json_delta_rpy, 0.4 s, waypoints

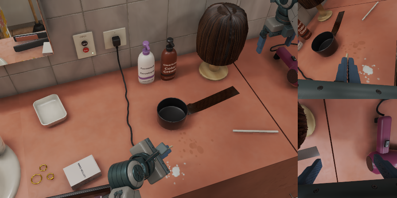R 725 -239 169, 0 0 -100, 0 -100 0, 110. L 468 276 123, 46 -68 -57, -88 -27 -39, 2. Camera 43 469 947, 59 -20 -78, -32 -95 0

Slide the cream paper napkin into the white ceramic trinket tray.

{"right": {"position": {"x": 0.0, "y": -0.3, "z": -0.2}}, "left": {"position": {"x": 120.2, "y": 122.7, "z": 3.4}, "rotation": {"roll": -2.2, "pitch": 3.0, "yaw": 26.3}, "grip": 0.01}}
